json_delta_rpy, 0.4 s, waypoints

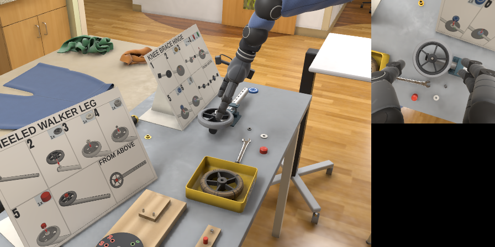R 780 -267 951, 28 17 -94, 47 -88 -2, 133, tips 0 -79 177, 15 76 178, -15 76 178. Base. Camera 116 740 1585, 55 -66 -51, -77 -64 1

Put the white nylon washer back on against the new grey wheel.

{"arm": {"position": {"x": -9.6, "y": -7.3, "z": -1.0}, "rotation": {"roll": 0.0, "pitch": 0.2, "yaw": 0.0}, "grip": 0.82, "thumb": {"thumb_x": 0.0, "thumb_y": 7.1, "thumb_z": 0.0}, "index": {"index_x": 0.0, "index_y": -4.0, "index_z": 0.0}, "middle": {"middle_x": 0.0, "middle_y": -3.8, "middle_z": 0.0}}, "base": {"forward": -0.7, "left": 0.0, "turn_left": 0.0}}
